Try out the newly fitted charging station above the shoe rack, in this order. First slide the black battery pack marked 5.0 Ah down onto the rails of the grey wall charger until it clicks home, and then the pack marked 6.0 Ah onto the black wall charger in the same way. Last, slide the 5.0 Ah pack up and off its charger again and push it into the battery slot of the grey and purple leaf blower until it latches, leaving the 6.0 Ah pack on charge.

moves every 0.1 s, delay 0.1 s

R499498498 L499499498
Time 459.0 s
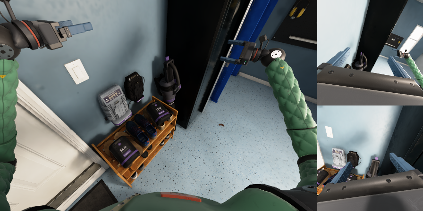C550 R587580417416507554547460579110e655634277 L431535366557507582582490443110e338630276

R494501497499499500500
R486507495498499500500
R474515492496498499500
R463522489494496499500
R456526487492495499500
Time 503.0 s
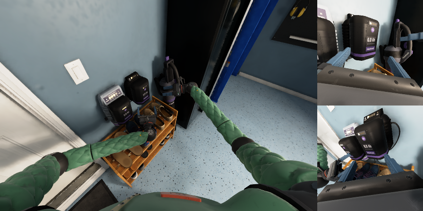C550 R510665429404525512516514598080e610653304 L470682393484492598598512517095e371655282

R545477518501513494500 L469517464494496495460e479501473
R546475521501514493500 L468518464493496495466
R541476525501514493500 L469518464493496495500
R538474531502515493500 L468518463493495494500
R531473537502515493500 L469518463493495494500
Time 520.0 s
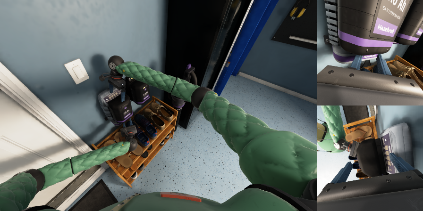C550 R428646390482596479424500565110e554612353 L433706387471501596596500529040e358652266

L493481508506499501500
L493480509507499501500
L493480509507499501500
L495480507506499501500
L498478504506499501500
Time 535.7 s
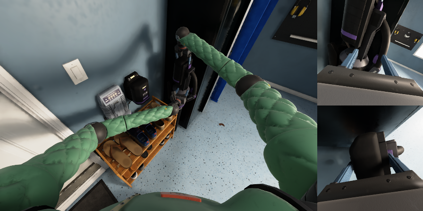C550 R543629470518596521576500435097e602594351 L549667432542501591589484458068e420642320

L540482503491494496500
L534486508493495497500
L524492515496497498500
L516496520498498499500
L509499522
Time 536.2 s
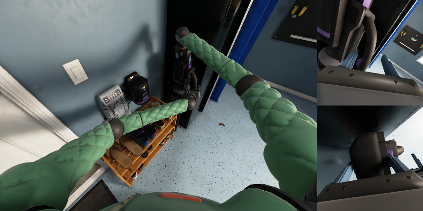C550 R543629470518596521576500435097e601594351 L567661437535510593591474469068e439639324

L508499521
L507500520
L507499520
L506499518
L505499516
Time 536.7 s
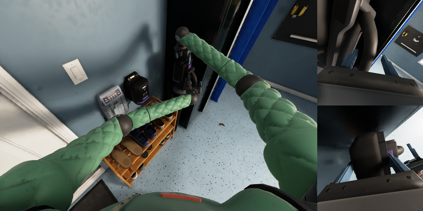C550 R543629469518596521576500435097e601594351 L572662449534510593592474469068e449634327

L503499509
hold
hold
L498496498500500500460
L499497498500500500460
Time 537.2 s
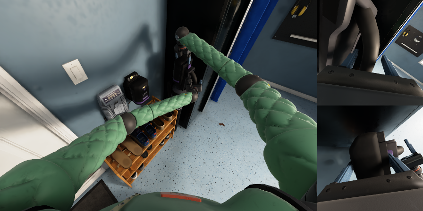C550 R543629469518596521576500435097e601594351 L573663452534511593592474469068e452633327

L500497498500500500460
L500497498500500500460
L500496498500500500490
L499496498500500499490
L499496498500500499490
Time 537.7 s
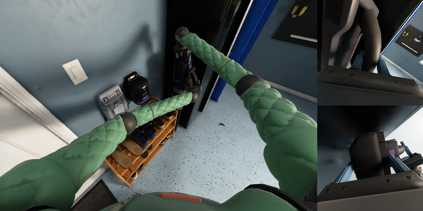C550 R543630469519596521576499435097e601594351 L573663452534511593592474469036e452633327

hold
hold
hold
hold
hold
R499491497
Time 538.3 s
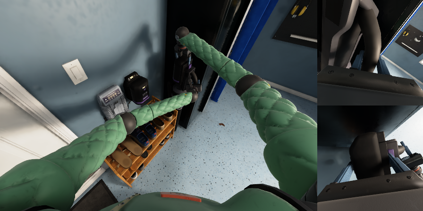C550 R543629469519596521576500435097e601594351 L573663452534511593592474469036e452633327

R500491497501500500506
hold
R499492497501500500510
R498493498501500500507
R499501498500501500460 L500496498500500499500
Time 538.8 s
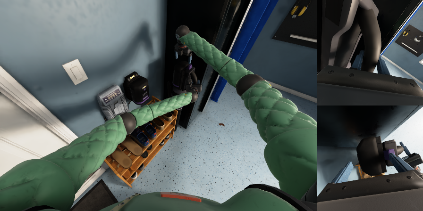C550 R543627469518596522576500435107e602593352 L573663453534511593592474469035e452633328

R499501499500500500460
R500499499500500500460 L500496499
R500497499500500500460
R499498498500500500460 L499496498
R499502496500500500470
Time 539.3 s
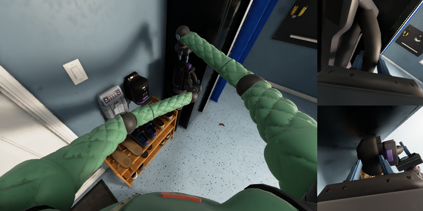C550 R543627470518596522576500435029e602593352 L573663453534511593592475469035e452633328

R501506495
R502507495499500500500
R502508495
R500508496
R499507497
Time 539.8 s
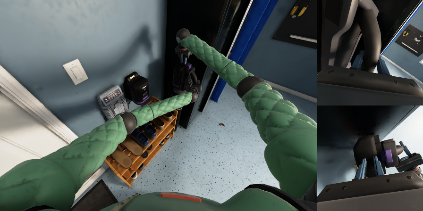C550 R545632468518596521576500435020e603596350 L573663453534511593592475469035e452633328

R499505498500500501500
R499504498
R499504499
R499504499
R499505499e488506502
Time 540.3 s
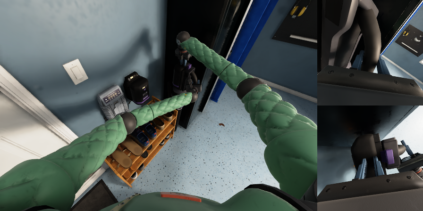C550 R544635468517596521576501435020e603597350 L573663453534511593592475469035e452633328

R499507499 L500496498
R499508499
hold
hold
R501499499
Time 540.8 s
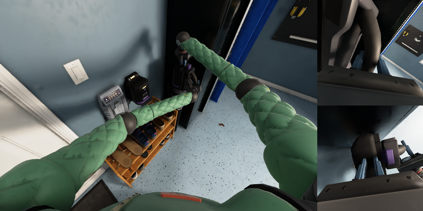C550 R544635469517596521576501435020e603598351 L573663454534511593592475469035e453633329

R501489499
R500471498
R501455495500500500540
R506451486500500500540 L497496498
R513457477500500499540 L497496499
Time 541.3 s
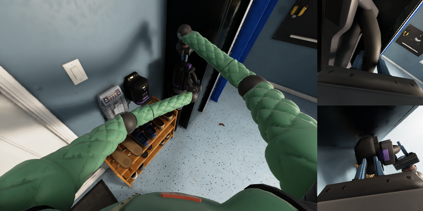C550 R546621466517596521576500435041e606592350 L573663453534511593592475469035e452633328

R521470468500500499539 L497495501
R526481462500500500500 L495495503499500498500
R529487459e537500480 L492494505
R529487457e541492478 L489494507499500497500
R528487457e539492477 L486493509499500497500
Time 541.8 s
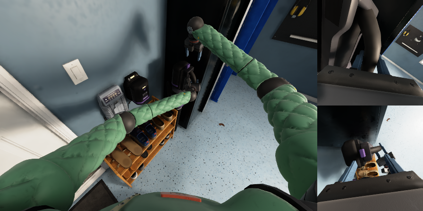C550 R559611448518596522576501435080e626590340 L569662456534512593591473469035e450632329

R527487457 L485493510499500497500
R526488458e536491475 L484493511499500496500
R528488458e539483473 L483493512498500496500
R528488459e535486473 L482494512498500496500
R526489462 L482493512498500497500
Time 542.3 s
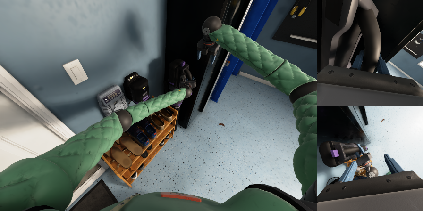C550 R574605427518596522576501435080e648583325 L561661463535513593590469470035e445630331

R520491470 L481493513498500497500
R513493479 L480493514498499496500e503491506
R505496489 L480493514498499496500
L480494514498500497500
L481494513497500497500
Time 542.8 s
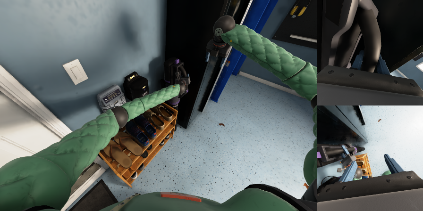C550 R580603418518596521576500435080e655581318 L551660471536514592589464471035e440627334

R499498498 L482494512498499497500
L483495511498499497500
L484495510498499497500
R499498498 L485495509498499497500
R499498498 L487495508497500498500
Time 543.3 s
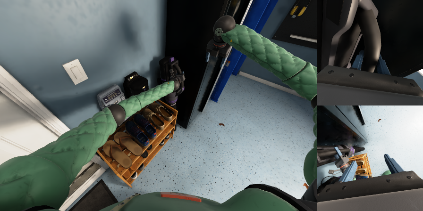C550 R580603418518596521576500435080e655581318 L543660479537515592587460472035e438625335

L488495507498500498500
L490495505498499498500
L493495503
L495495501499500498500
L497495500
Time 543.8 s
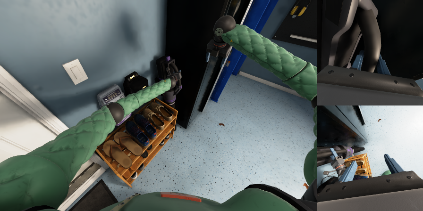C550 R580603417518596521576500435080e656581317 L537660483537517592586457473035e437623336

L499495498499500499500
L500495497
hold
hold
hold
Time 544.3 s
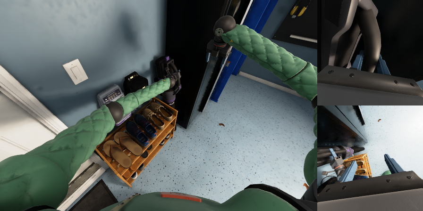C550 R580603418518596521576500435080e656581318 L536660483536518591586457474035e436623337

hold
hold
R498498498
R496497498
hold
hold
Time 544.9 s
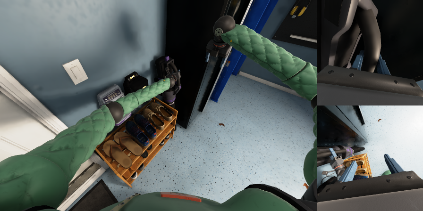C550 R579602417518596521576500435080e655581318 L536660484537518591586457474035e436623337

hold
L502496497500500499531
hold
hold
L501496496
hold
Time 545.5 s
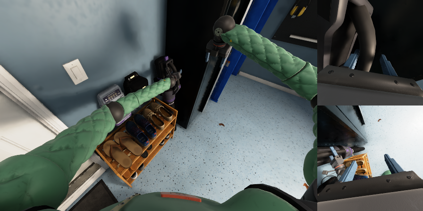C550 R580602418518596521576500435080e655581319 L537660483537517591586457474066e436623337

hold
R499498499 L496497495
L493495486
L489493477
R498498498 L488492471
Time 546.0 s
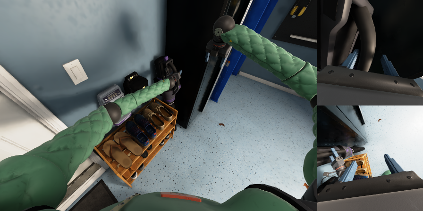C550 R579603418518596521576500435080e655581318 L535659478537517591586456474066e429624336

L487492468
L487492467
L489491465
L495489461
L504487457
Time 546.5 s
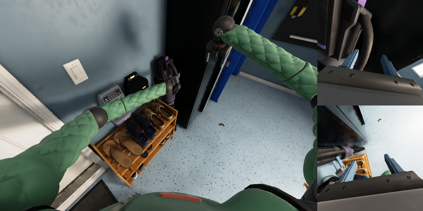C550 R580603418518596521576500435080e655582319 L530655461537517591586456474066e412628332

L514484453
L520482452
L523481452e502504497
L523482453e504504498
R499498499 L523482453e507506497
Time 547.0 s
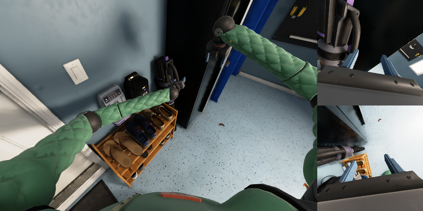C550 R580603418518596521576500435080e655582319 L540647437537517591586456474066e407631328

L519485460e508507497
L514488469e508505498
L508492481e507502500
L503495492
hold
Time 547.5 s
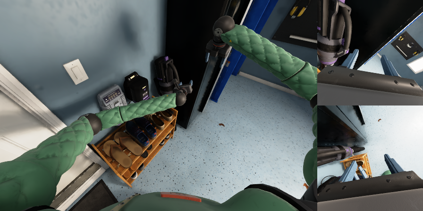C550 R580603418518596521576500435080e655582319 L546642424537517591586456474066e408633327

hold
hold
hold
L500498499
hold
L499499499
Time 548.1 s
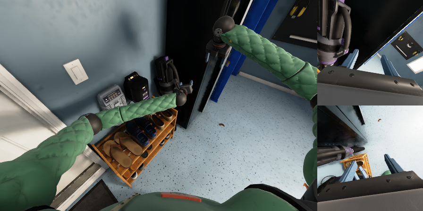C550 R580603418518596521576500435080e655582319 L546642424537517591586456474066e408633327

hold
hold
hold
hold
hold
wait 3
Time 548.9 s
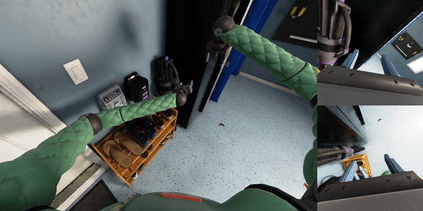C550 R580603418518596521576500435080e655582319 L546643424537517591586456474066e408633327

hold
hold
hold
hold
hold
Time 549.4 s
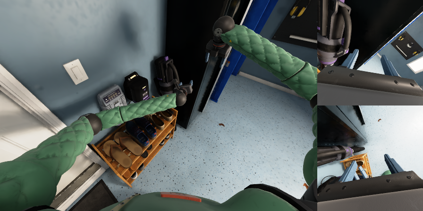C550 R580603418518596521576500435080e655582319 L546643424537517591586456474066e408633327

hold
hold
hold
hold
hold
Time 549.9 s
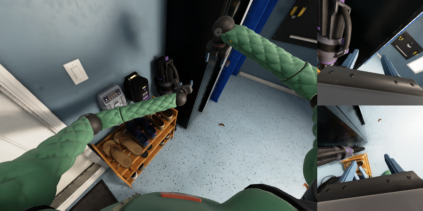C550 R580603418518596521576500435080e655582319 L546643424537517591586456474066e408633327

done
